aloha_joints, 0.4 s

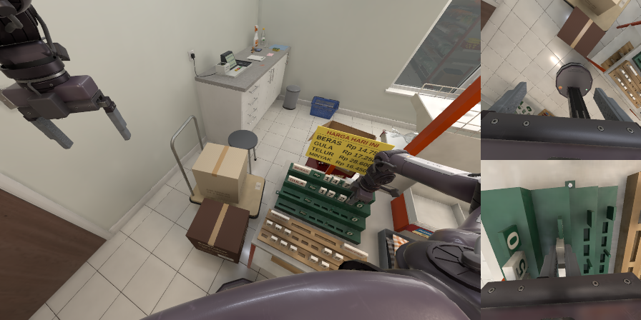R joints 53 78 -87 64 -57 8 28, 361 -617 138, 0 0 -100, -76 65 0, 11. L joints 156 27 -139 94 -81 54 136, 474 227 596, 0 0 -100, 0 -100 0, 110. Torso joints 899. Base. Head -14 48. Camera 131 -20 828, 65 -16 -74, -24 -97 0
[2.720, 0.479, -2.432, 1.645, -1.405, 0.936, 2.365, 1.00, 0.929, 1.368, -1.512, 1.111, -0.997, 0.134, 0.490, 0.10, 0.899, 0.000, 0.000, 0.000, -0.239, 0.836]

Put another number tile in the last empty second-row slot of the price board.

[2.721, 0.480, -2.434, 1.646, -1.406, 0.936, 2.364, 1.00, 0.926, 1.363, -1.513, 1.106, -0.991, 0.135, 0.491, 0.00, 0.899, 0.000, 0.000, 0.000, -0.238, 0.836]
